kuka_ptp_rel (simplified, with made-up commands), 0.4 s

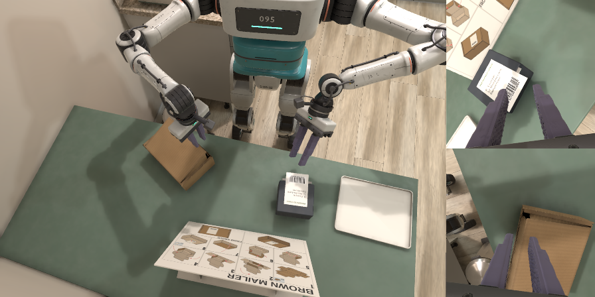R joints 95 34 -85 86 94 -99 -7, 511 -174 171, 0 0 -100, 87 -50 0, 25. L joints 109 55 -119 131 48 -55 38, 503 168 131, 63 -19 -75, -66 -63 -40, 40. Torso joints 393. Base. Camera 863 88 1023, -36 -18 -91, -21 97 -11

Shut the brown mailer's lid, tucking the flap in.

R: PTP_REL {A1 -0.31, A2 5.76, A3 -0.75, A4 0.78, A5 -0.47, A6 0.98, A7 -1.67}
L: PTP_REL {A1 -12.73, A2 5.67, A3 -4.47, A4 5.72, A5 -41.29, A6 -2.99, A7 -2.26}
